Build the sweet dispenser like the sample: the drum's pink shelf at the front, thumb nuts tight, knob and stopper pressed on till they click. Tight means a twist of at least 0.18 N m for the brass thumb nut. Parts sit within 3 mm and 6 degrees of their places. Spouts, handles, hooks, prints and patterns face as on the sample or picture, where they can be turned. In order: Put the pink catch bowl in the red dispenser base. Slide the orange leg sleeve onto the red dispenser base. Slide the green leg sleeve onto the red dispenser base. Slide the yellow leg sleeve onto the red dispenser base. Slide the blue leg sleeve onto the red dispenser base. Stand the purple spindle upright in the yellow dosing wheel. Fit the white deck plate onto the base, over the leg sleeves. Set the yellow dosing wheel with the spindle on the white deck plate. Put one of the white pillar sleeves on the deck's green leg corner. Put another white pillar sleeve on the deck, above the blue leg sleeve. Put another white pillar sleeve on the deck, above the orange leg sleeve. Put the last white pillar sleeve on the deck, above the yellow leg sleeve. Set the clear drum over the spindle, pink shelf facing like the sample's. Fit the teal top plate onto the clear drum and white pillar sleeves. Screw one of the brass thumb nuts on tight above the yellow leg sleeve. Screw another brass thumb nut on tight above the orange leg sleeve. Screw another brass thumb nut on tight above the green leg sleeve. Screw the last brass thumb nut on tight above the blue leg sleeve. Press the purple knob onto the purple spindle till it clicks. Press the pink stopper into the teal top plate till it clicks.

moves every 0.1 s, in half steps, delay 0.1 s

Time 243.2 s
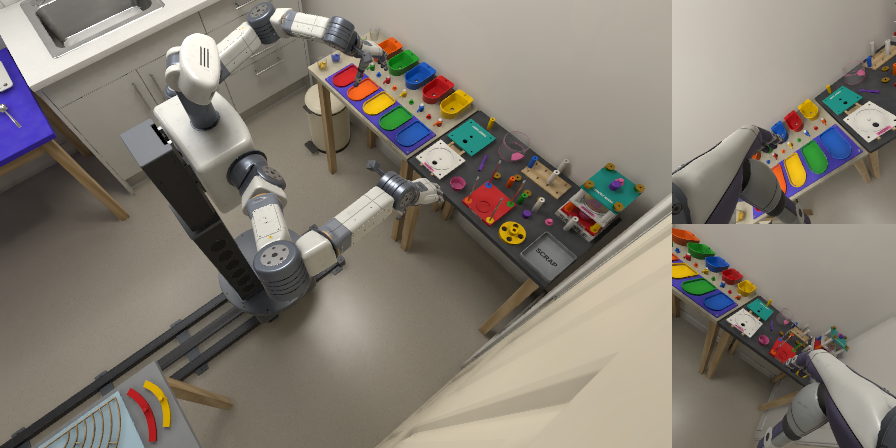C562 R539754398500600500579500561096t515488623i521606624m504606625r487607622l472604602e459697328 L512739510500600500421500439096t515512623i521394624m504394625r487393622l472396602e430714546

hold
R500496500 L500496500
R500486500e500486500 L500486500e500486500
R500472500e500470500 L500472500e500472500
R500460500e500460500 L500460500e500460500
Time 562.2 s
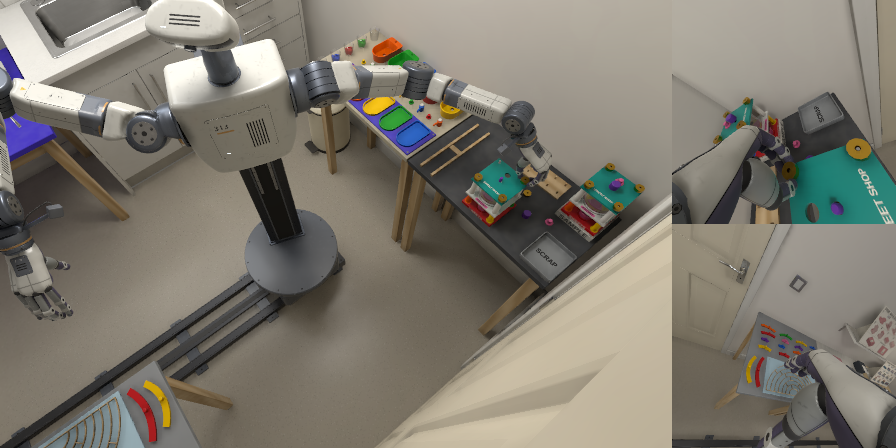C562 R330719328500600500530500405096t515488623i521606624m504606625r487607622l472604602e291662426 L631778432500600500432500574016t515471624i524437626m506442625r490460561l479460555e546731492

L496502499500562502500
L496500501500542502500
Lt501490497m500504498r500499498l500499498
L494500501500504502500
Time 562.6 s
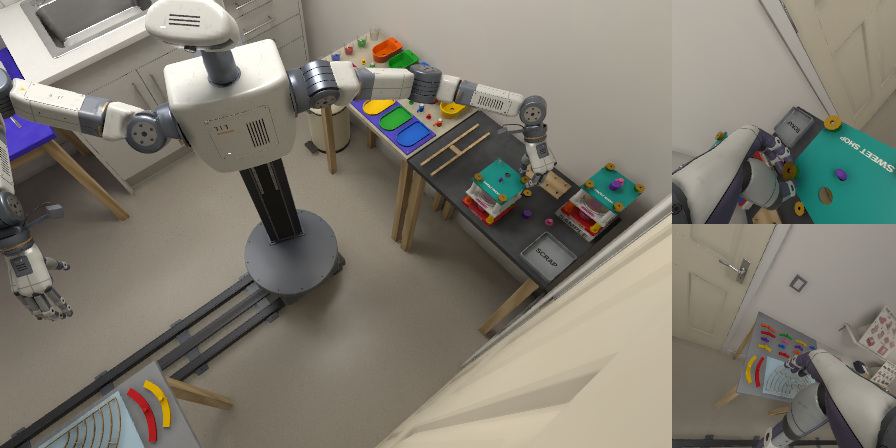C562 R330719327500600500530500405096t515488623i521606624m504606625r487607622l472604602e291662426 L631778432501600500466501594016t515471624i524438626m506442625r490459558l479460553e550728486

hold
L498498500500500500500r500499499l500499499
hold
hold
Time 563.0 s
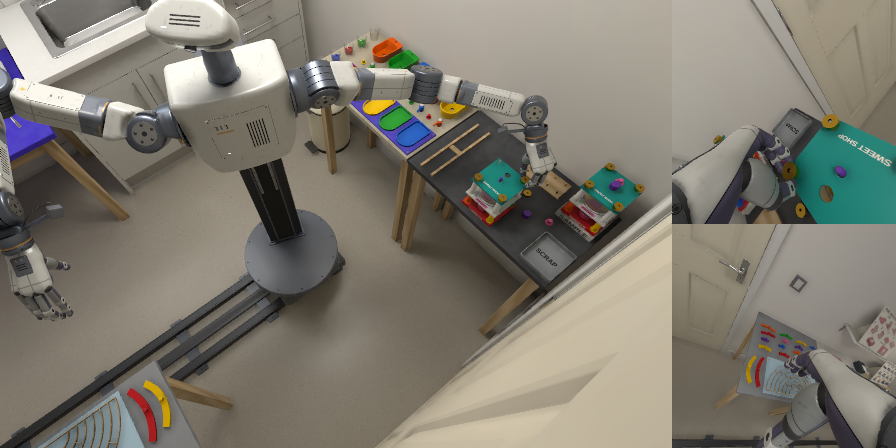C562 R330719328500600500530500405096t515488623i521606624m504606625r487607622l472604602e291662426 L631778432502600500466501594016t515471624i524438626m506443625r490458556l478459551e550728486

hold
hold
L498498500500500500500
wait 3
L497500503500496502500t500493498i499507498m500502499
L495500503501490504500t500498500i500502500m500501500
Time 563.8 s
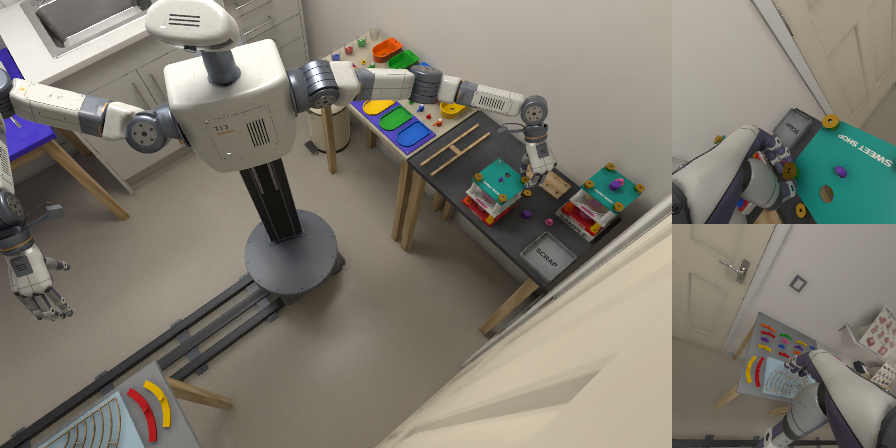C562 R330719328500600500530500405096t515488623i521606624m504606625r487607622l472604602e291662426 L631778432501600500465501594016t515471624i524438626m506442625r490458556l478459551e550728486

L495500503501474504500t500502500i500499500m500499500
L494500501500456502500t501504500i499497500m500497500
L494502501500436500500t501507500i500492499m500491499r500500501l500500501e468544527
L497502503500416500500t501507500i499491498m500489499r500500503l500501503e460574504
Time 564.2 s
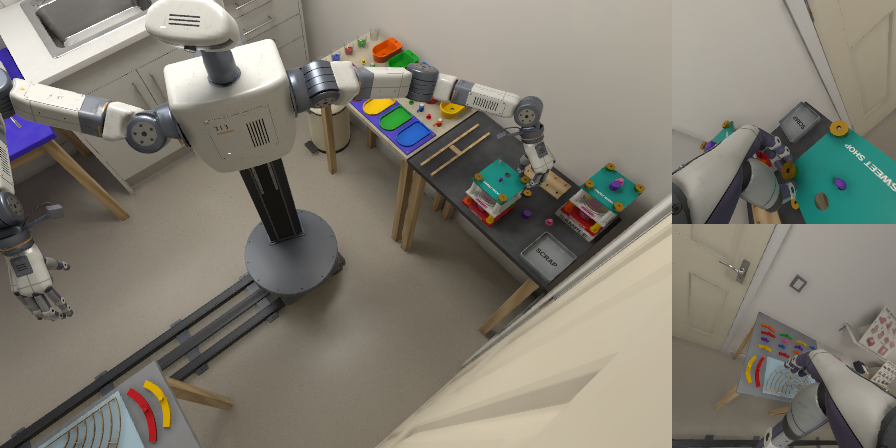C562 R330719328500600500530500405096t515488623i521606624m504606625r487607622l472604602e291663426 L630778432500600500438500579025t515475624i524433626m506437625r490458556l478459551e546733491

L499500502500408500500t500502500m500489499r500501503e467566490
L502498500500406498500i499499500m500496501r500502507l501502505
L501500498501404498500t500498500l500500503
L498502499502400500500i500503500l500500503
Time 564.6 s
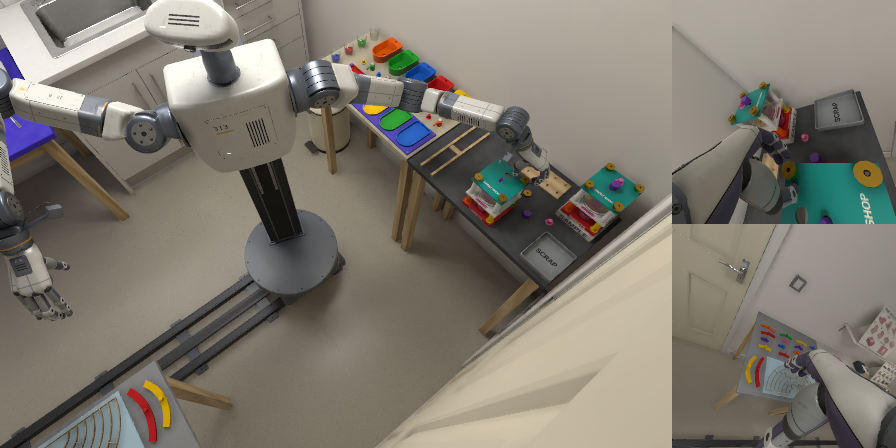C562 R330719328500600500530500405096t515488623i521606624m504606625r487607622l472604602e291662426 L630778433500600500402500521034t515477624i523428626m506428625r491460563l478460556e541743488

L498500499500398500500m500501500r500500502l500500502
L500498498500398500500r500500502l501501503
L500498498502398500500e531490418
L500498500502396500500m500501500
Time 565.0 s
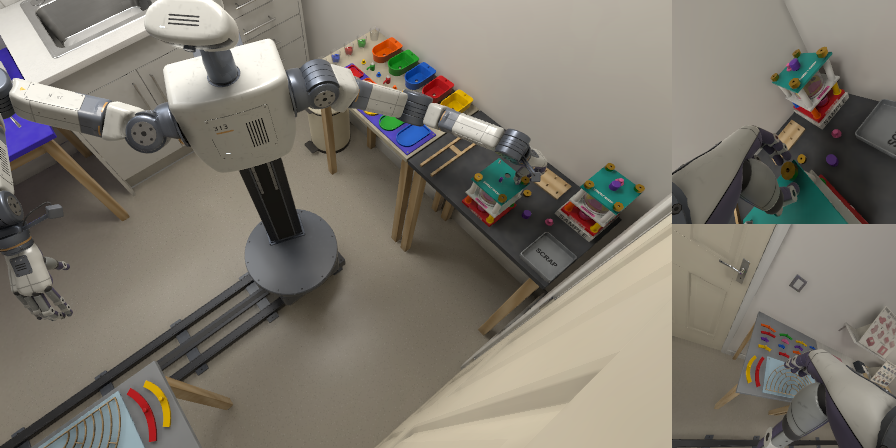C562 R330719328500600500530500405096t515488623i521606624m504606625r487607622l472604602e291662426 L630778432500600499420500440032t515477624i523430625m506429625r490460566l479461559e546743474

L500498500502410500500t500496500i500504500m500505500
L500500498502434501500
L500500500502460501500i500504500m500505500
L498500500500486500500t499497500i500504500m500505500
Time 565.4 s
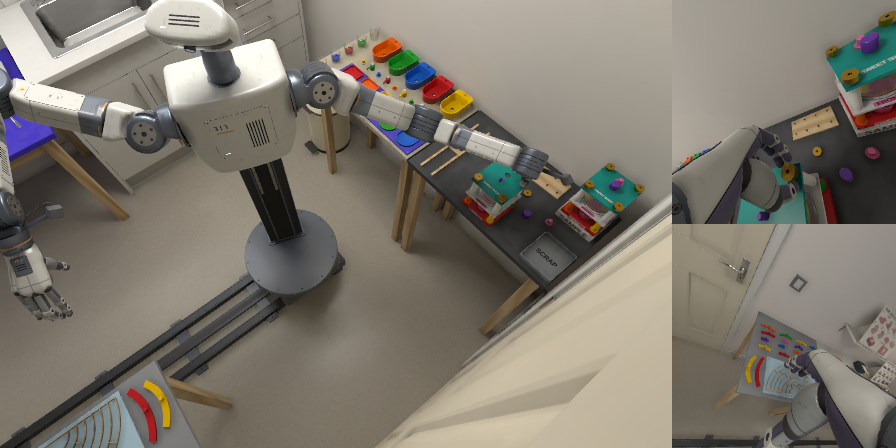C562 R330719327500600500530500405096t515488623i521606624m504606625r487607622l472604602e291662426 L630778432500600500452500412024t515474624i523434625m506435625r490460566l479461559e549740458

L499500502500512500500t500501500i500504500m500505500
L500500502500536500500i500504500m500505500e495506547
L502500501500562500500i500504500m500505500
L500500502500584500500i500499500m500505500
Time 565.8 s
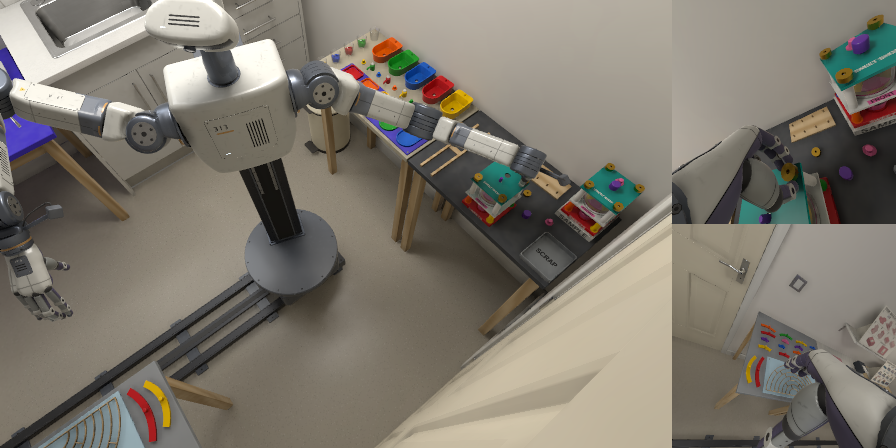C562 R330719328500600500530500405096t515488623i521606624m504606625r487607622l472604602e291663426 L630778433500600500426500433020t515475624i524437626m506441626r490460566l479461559e548742466

L500500500500598500500i500499500m500505500
L500500500498602500500t500496499i500503499m500501499
L501500498498602500500t500492499i499506499m500502498r500500498l500500498
L501500498500600500500t501489498i499508498m500503497r500500497
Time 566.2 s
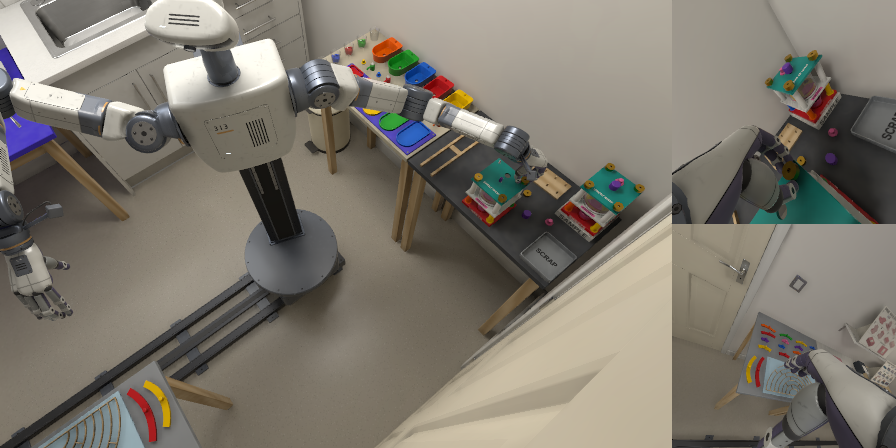C562 R330718328500600500530500405096t515488623i521606624m504606625r487607622l472604602e291663426 L630778433499600500400499502016t515471624i524436626m506443625r491460565l479461558e543742485

L501500496500600500500l501500497
L499498496500596500500t501491498i499509498m500505498r500500497
L499498496498594500500r500500497l501499498
L497500497498594500500i498510497l500500498
